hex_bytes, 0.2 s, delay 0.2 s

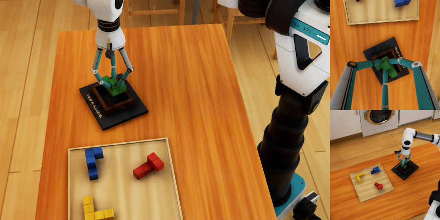R -151 925 935, -1 100 -6, -90 1 44, 23, tips 0 -17 200, 16 9 200, -17 11 200. Base. Camera 1050, 0 75 66, 100 0 0

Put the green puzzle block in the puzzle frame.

80480780C800800800F33800800800800800800800800800800800800
